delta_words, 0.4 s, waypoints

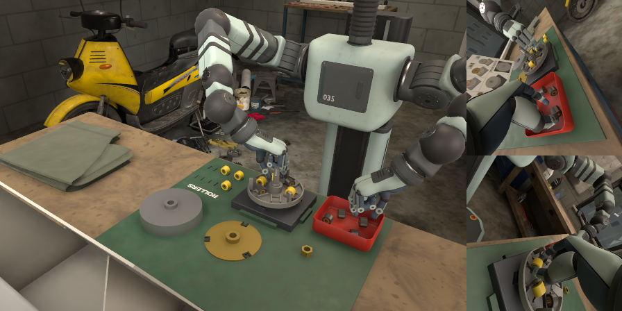R 99 455 717, 15 98 -9, 98 -17 -13, 7, tips 15 26 104, 14 53 105, 5 38 53, -9 37 47. L 273 474 605, 0 100 0, 98 0 -18, 13, tips 12 -21 104, 13 -57 105, 6 -36 56, -9 -35 50. Base. Camera 519, 0 49 87, 100 -1 0

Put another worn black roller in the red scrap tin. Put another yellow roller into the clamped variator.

R left 2 up 22 away 2 tipaway 0 open 10t499492500i498505500m500498509r500497508 L left 18 up 58 away 12 tipnear 1 cw 15 tipleft 1 open 1t500501500i500499500m500500504r500501504 B500500500
